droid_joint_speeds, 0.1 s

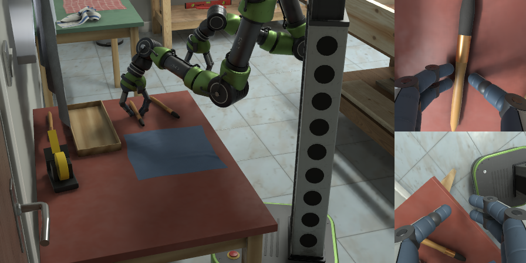R joints -11 -29 144 -13 -77 -161, 324 -199 850, 0 0 -100, -99 16 0, 24, tips 0 -21 145, 12 20 147, -12 20 147. L joints -31 12 94 -31 -85 -125, 521 12 778, -4 -2 -100, 89 45 -4, 20, tips 0 20 145, 12 -17 147, -12 -17 147. Torso joints 565. Base. Camera 27 1803 1650, 13 -88 -46, -99 -14 -1

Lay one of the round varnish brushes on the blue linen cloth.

[0.00, 0.00, 0.00, 0.00, 0.00, 0.00, 0.81, 0.000, 0.000, 0.000, 0.000, 0.000, 0.000, 0.000, 0.000, 0.000, 0.00, 0.00, 0.00, 0.00, 0.00, 0.00, 0.91, 0.000, -0.014, -0.003, 0.000, 0.015, 0.000, 0.000, 0.015, 0.000, 0.000, 0.000, 0.000, 0.00]
